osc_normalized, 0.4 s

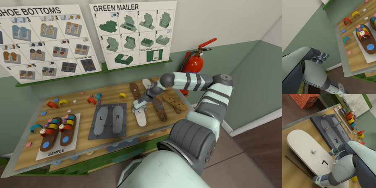R 349 -247 926, 1 0 -100, 46 89 1, 39, tips 12 4 105, 12 74 105, 5 37 58, -9 34 52. L 448 355 1106, 0 0 -100, -100 0 0, 81, tips 13 10 103, 18 -89 104, 3 -89 105, -11 -90 102. Base. Head -41 49. Camera 111 -53 1453, 49 -43 -76, -66 -75 0

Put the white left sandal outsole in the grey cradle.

[0.349, 0.394, 0.126, -0.006, 0.000, -0.113, 0.42, 0.000, 0.000, 0.000, 0.000, 0.000, 0.000, 0.001, 0.000, -0.006, 0.000, 0.006, -0.006, 0.005, 0.002, -0.003, 0.000, 0.000, 0.000, -1.00, 0.000, 0.000, 0.000, 0.000, 0.000, 0.000, 0.000, 0.000, 0.000, 0.000, 0.000, 0.000, 0.000, 0.000, 0.000, 0.000, 0.000]
